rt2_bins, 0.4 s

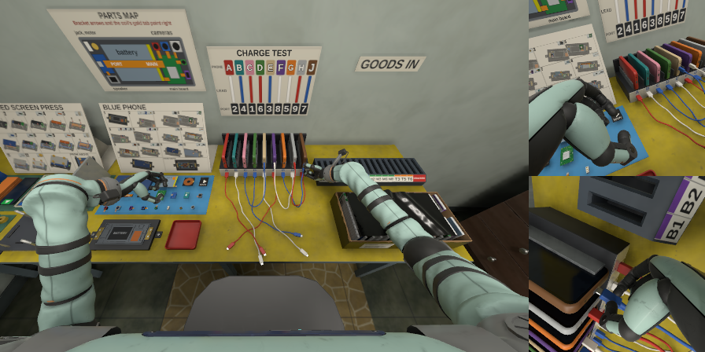R 579 -158 883, 51 86 -3, 10 -10 -99, 3, tips 15 27 90, 15 48 91, 5 38 53. L 377 285 1013, 3 -57 -82, -100 -4 0, 14, tips 14 -21 91, 14 -58 91, 6 -37 62. Base. Head 0 49. Camera 97 0 1442, 62 0 -79, 0 -100 0

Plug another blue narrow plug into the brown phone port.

0 129 126 131 127 153 129 255 128 133 124 129 123 123 128 128 128 128 128 128 128 128 128 209 128 128 128 128 128 128 128 128 128 128 128 128 128 128
